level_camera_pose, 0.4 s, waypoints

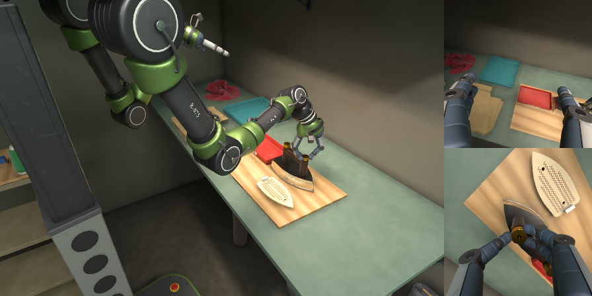R 280 605 851, -1 100 0, -99 -1 12, 16, tips 0 -17 145, 12 16 146, -12 16 146. L -44 287 1139, 65 58 50, 61 -1 -79, 126, tips 0 75 145, 12 -74 147, -12 -74 147. Base. Camera 1646, -2 55 84, 100 4 0
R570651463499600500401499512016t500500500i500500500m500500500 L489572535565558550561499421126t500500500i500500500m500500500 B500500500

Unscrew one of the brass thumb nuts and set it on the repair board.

R570651463500600500410500456015t500499500i500501500m500501501
